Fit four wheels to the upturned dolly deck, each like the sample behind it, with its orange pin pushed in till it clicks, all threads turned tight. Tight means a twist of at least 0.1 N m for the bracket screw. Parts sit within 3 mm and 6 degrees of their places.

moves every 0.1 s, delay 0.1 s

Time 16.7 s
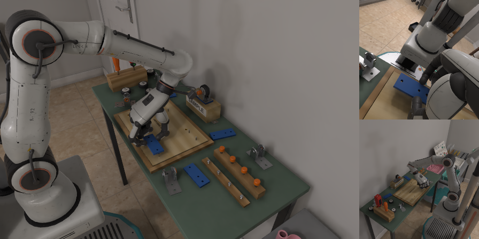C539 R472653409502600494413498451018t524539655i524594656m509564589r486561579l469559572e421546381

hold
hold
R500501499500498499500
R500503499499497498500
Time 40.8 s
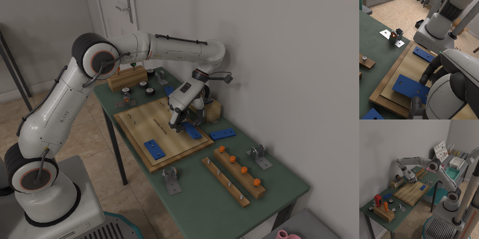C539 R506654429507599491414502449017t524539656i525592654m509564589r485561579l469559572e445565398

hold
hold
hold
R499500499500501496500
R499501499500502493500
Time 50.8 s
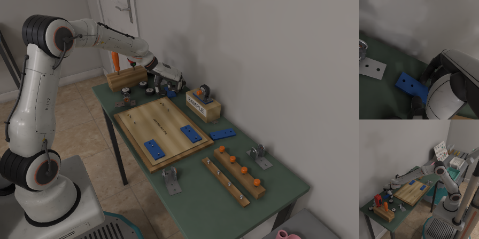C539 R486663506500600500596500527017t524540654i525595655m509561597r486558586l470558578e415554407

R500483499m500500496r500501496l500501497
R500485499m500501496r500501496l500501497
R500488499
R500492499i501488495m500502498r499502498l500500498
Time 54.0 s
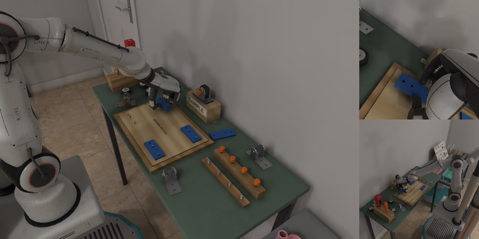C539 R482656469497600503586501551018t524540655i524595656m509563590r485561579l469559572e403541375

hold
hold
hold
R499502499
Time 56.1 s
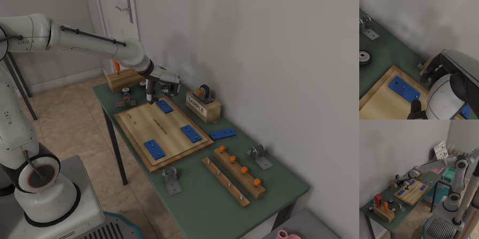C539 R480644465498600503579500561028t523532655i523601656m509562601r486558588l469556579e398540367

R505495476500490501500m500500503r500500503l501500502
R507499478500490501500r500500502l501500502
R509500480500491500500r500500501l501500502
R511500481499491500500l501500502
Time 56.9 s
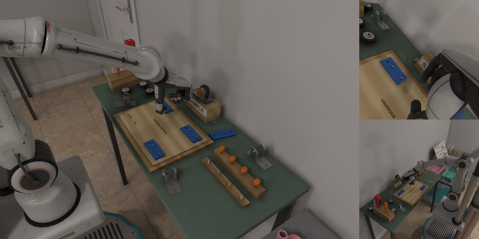C539 R489642448498600502557500582028t523532655i523601656m509562605r486557594l470556584e396539364

R522501477500484499500
R526501476500483499500
R530501475500481500500
R534501473500479500500
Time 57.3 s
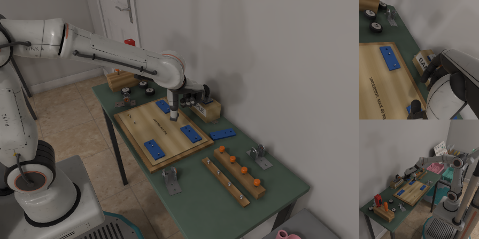C539 R500643438499600502534499594028t523532655i523601656m509562605r486557594l470556584e404540367

R537502474499479499500
R541503476499479499500
R543504480499480500500
R544505483500480500500
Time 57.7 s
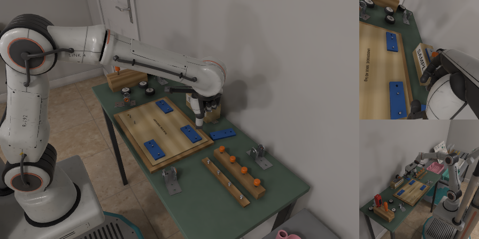C539 R518643428499600501503499600028t523532655i523601656m509562605r486557594l470556584e425545370

R544506489500482499500
R543506494499485499500
R533505499499489499500
R523504501499493499500
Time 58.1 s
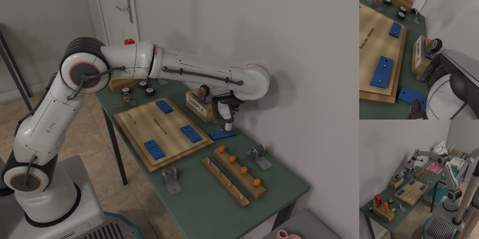C539 R537646424500600501477499597028t523532655i523601656m509562605r486557594l470556584e449559373

R510502502
hold
R499499500
R499499500500500500500
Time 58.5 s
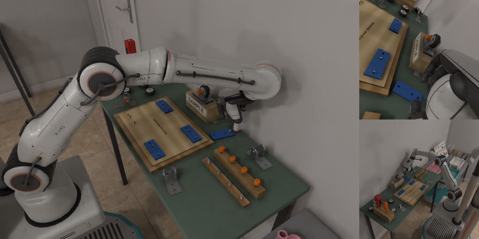C539 R541647425500600500473500596028t523532655i523601656m509562605r486557594l470556584e456565374

hold
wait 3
R499499500
R499499501
hold
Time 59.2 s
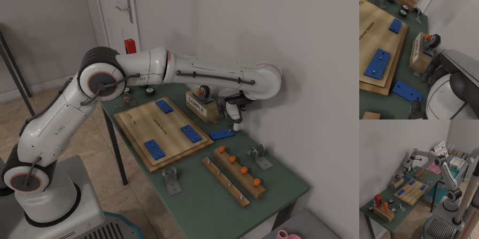C539 R541647425500600500473500596028t523532655i523601656m509562605r486557594l470556584e456565374

hold
hold
R498506501
R497515504
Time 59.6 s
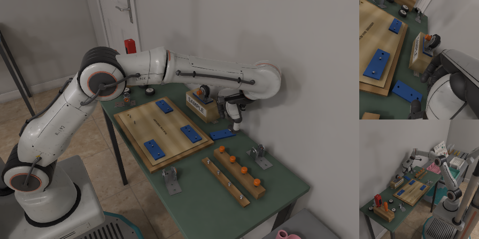C539 R541647425500600500473500596028t523532655i523601656m509562605r486557594l470556584e456565375

R497525506
R496530507
R497527504
R498521502
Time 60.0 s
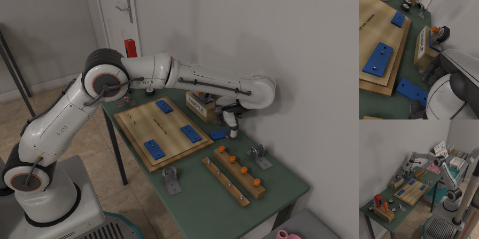C539 R540659428499600500473500596028t523532655i523601656m509562605r486557594l470556584e457567376

R499514500
R499510500
hold
R499504499i500501501
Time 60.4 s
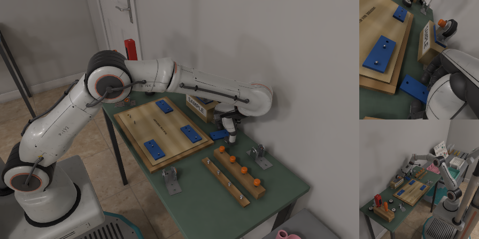C539 R540664428500600500473500596028t523531654i523601655m509562605r486557594l470556584e458568376

hold
Ri500501502
Rt501505501i500498502
Rt501508500i500496501
Ri500496501
Rt500504500i500496501
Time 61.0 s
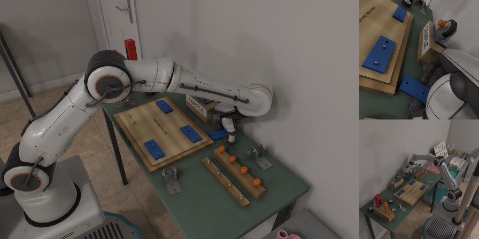C539 R540664429500600501473499596022t524537654i524599655m509562605r486557594l470556584e458568376

Ri500496501
Rt500499500i500501501
Rt500501499i501497499m500500499r500500499l500500499
Rt500507498i501492498m500499495r500500496l500500496
Rt501511497i502488497l501500496
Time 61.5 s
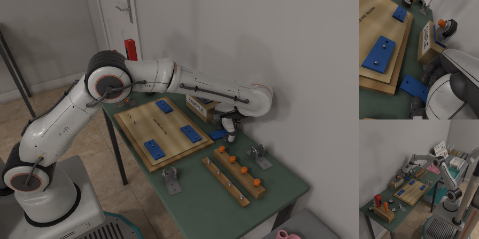C539 R540664429500600501473499596019t524539654i524597655m509562605r486557593l470556584e458568376

R499500498m500500495r500500496l501501496
R499496498t501511497i502489497m500500495r500500496l501501497
R499492499t501512496i501488497r500501496l501501497
R499488499m500500496r500501496l500501497
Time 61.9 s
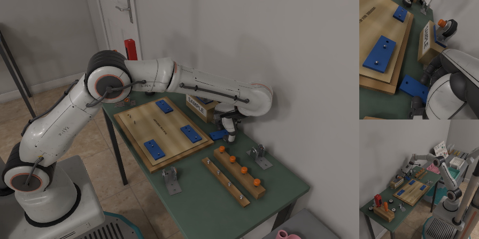C539 R540664428500600500473500596017t524540654i525595655m509562597r486557587l470557578e458568376

R499485500t501513495i502488496m500500496r500501496l500501497
R500484500
R500485500m500501496r500501496l500501497
R499488499
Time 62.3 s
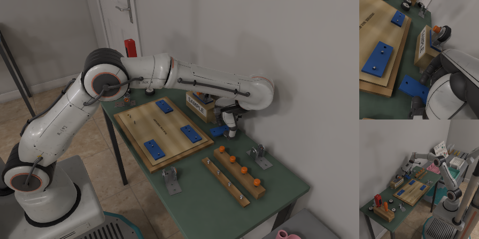C539 R540657428500600500473500596017t524540654i524595656m509562592r486558582l469558574e457566376

R499492499
Rm500502498r499502499
hold
hold
hold
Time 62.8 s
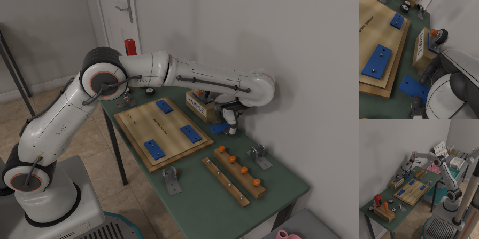C539 R540655428500600500473500596018t524540654i524595656m509564589r486560580l469559573e456566376

R495494499500504500500
R490487498500510500500
R484480497500516499500
R480477496500522500500
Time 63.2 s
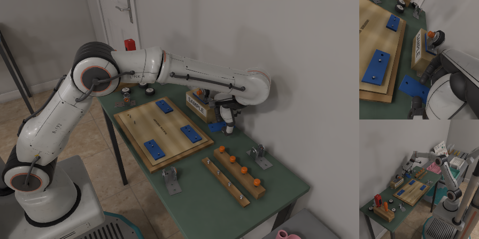C539 R537652428500600500483500599018t524540654i524595656m509564589r486560580l469559573e453562375

R477477497500525500500
R476478498499527500500
R476480500499527500500
R476481501500527499500
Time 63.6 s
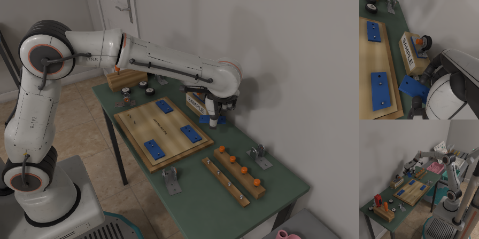C539 R527642426499600500523500597018t524540654i524595656m509564589r486560580l469559573e433549371

R477484501500525499500
R479486502500524500500
R481488502499523500500
R483490502499520500500
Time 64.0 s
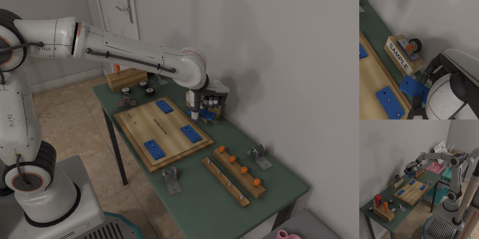C539 R518636427500600501558500581018t524540654i524595656m509564589r486560580l469559573e411541368

R484492502499518500500
R485493502499517500500
R486493502500517500500
R487494502500516500500
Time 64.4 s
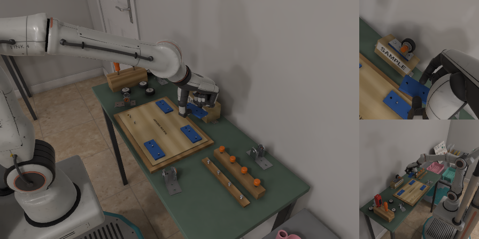C539 R511633428500600501579500562018t524540654i524595656m509564589r486560580l469559573e399539364

R488495502499514500500
R488495503499514500500
R488495503500515500500t502513495r500501499
R487496503500516501500
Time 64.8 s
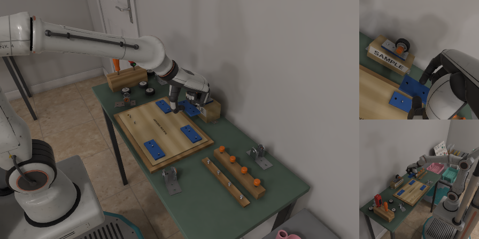C539 R506631429500600501591499542018t524540654i524595656m509564589r486560580l469559573e392539361

R487495503499517501500
R486495504499519500500
R484495504499522500500
R482495505499524500500
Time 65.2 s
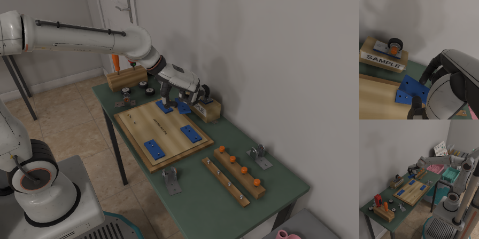C539 R500629430500600501599499516018t525540655i524595656m509564589r486561580l469559573e388540358

R480496506500526500500
R479496507500527501500
R479497507499528501500
R479497508499528501500
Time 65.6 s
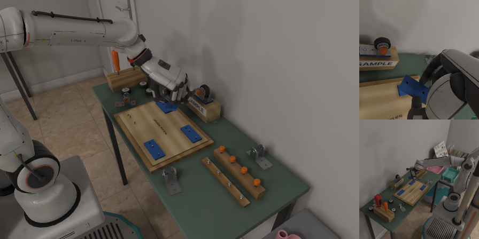C539 R491627433502600502597499476018t525540655i524595656m509564589r486561580l469559573e390540358

R478499508499528502500
R478499508499528502500
R478500509499529502500
R479500510499528502500
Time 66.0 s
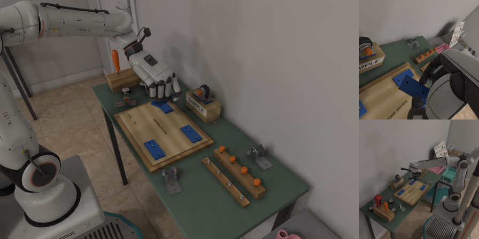C539 R482626436503600501578499437018t525540655i524595656m509564589r486561580l469559573e396539365

R479501510500528502500
R478501510500528502500
R477502510500528502500
R478502511500528502500
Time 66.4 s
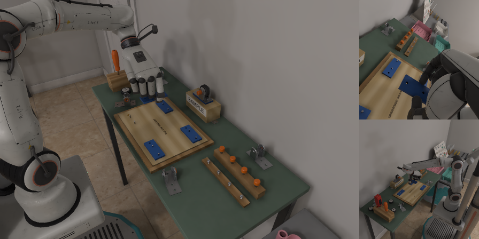C539 R472625440504600501545499410018t525540655i524595656m509564589r486561580l469559573e402541377

R478502512500528502500
R478503513500528502500
R479503514500528502500
R479504516501529503500
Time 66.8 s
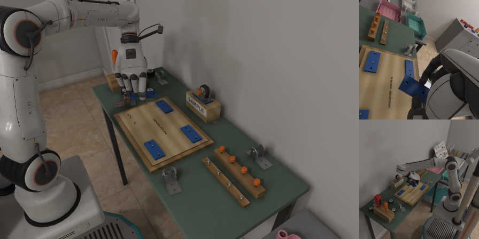C539 R463626445504600499504499400018t525540655i524595656m509564589r486561580l469559573e407544387

R481507517501529502500
R484511517501528502500
R487516517501528502500
R492521515501528502500
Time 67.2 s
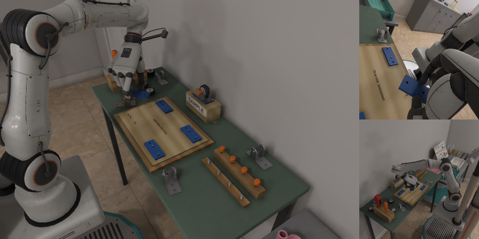C539 R455630453503600498461499408018t525540655i524595656m509564589r486561580l469559573e412548396

R497526512501527502500
R499529508502527502500
R500530505502526501500
R500529502502524501500
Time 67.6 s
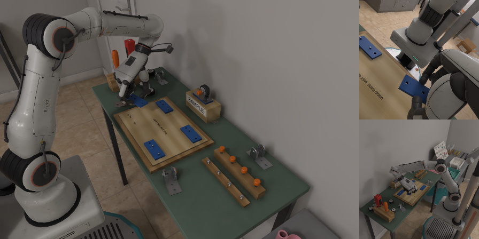C539 R454642457502600496427498431018t525540655i524595656m509564589r486561580l469559573e419553402

R500525501503517501500
R500520500503511501500
R499510499
hold
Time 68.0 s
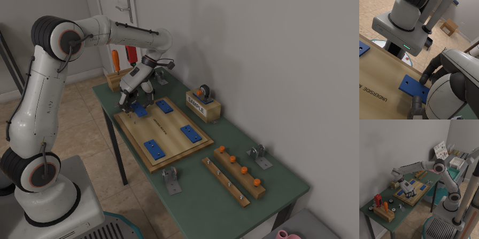C539 R454653458501600496413499450018t525540655i524595656m509564589r486561580l469559573e423554403

hold
R500499500501500500500
hold
R498499498
R492500494
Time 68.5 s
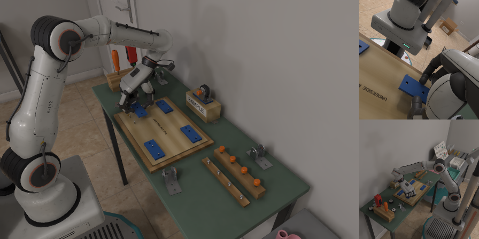C539 R454653458501600497413499450018t525540655i524595656m509564589r486561580l469559573e423554402

R486500490
R485500489
R487500491500499500500
R490501493
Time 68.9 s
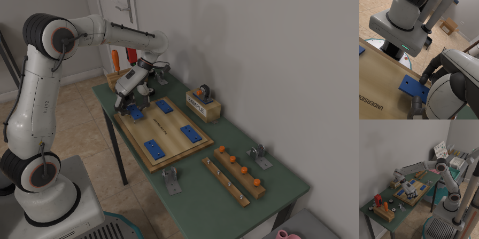C539 R450653455501600498413500450018t525540655i524595656m509564589r486561580l469559573e420551399

R493501495500500500500
R496503497
R498504498
R500505499
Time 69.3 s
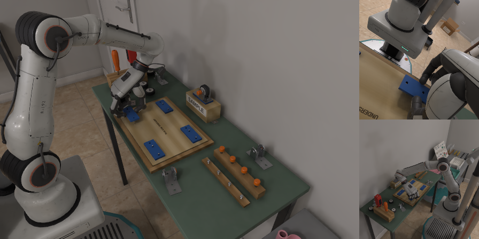C539 R446654453501600498414500449018t525540655i524595656m509564589r486561580l469559573e418550397

R500505499
R500505498
R500504499
R500502499
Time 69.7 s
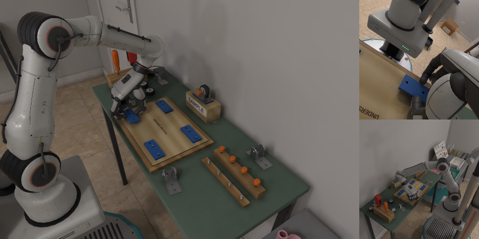C539 R446657453501600497414500449018t525540655i524595656m509564589r486561580l469559573e419551398

hold
hold
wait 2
R500499498
hold
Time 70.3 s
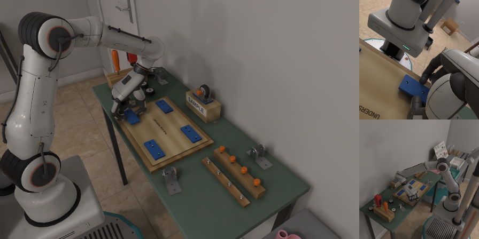C539 R447658453501600497414500449018t525540655i524595656m509564589r486561580l469559573e419551398

hold
hold
R500502499
R500504499
R500504499
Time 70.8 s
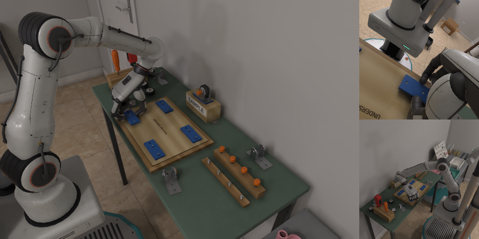C539 R447658453501600497414500449018t525540655i524595656m509564589r486561580l469559573e419551399

R500503499
hold
R500500498
hold
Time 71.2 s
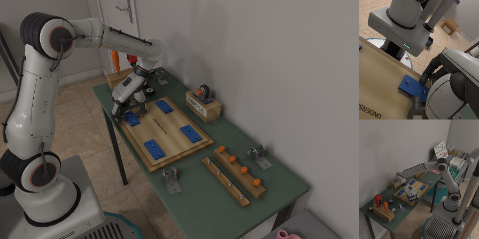C539 R447660453501600497414500449018t525540655i524595656m509564589r486561580l469559573e420551399

R500499499
Rt502510497i501490496
Rt500503499i500497499
R500498499t500499500i500501500
hold
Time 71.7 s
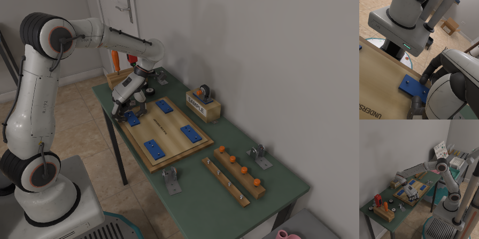C539 R447660453501600497414500449019t525540655i524595656m509564589r486561580l469559573e420551399

R500497499t499498500i500502500
R500491499t499497500i500502500
R500485499t499494500i499505501m500499503r500499502l500499502
R499481499i499504500m500499508r500498506l501498505
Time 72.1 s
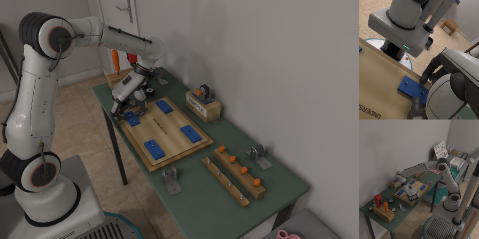C539 R447657453501600498414500449023t524537655i524598656m509564589r486561580l469559573e419551399

R499481499m500499508r500498505l500498504
R500488499m500500509r500498509l501498507
Rm500499507
Rm500499507r500499506l501499506
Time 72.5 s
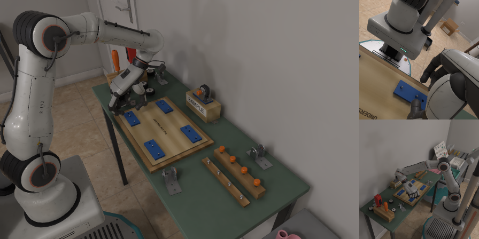C539 R447651453501600498414500449028t524532655i523601656m509563600r486558589l469556580e418549396

Rr500500503l501500503
Rt499499500i500500501
Rt500497505i499505507
Rt500485516i497519518
Rt501472521i498536519
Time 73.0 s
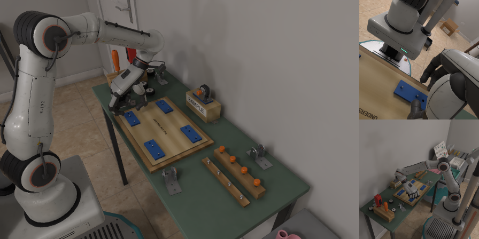C539 R447651453501600497414500449030t523531656i523603659m509562605r486557593l470556584e418550397

Rt499463514i500534511r500500501
Rt498470504i501524501
hold
Rt499493499
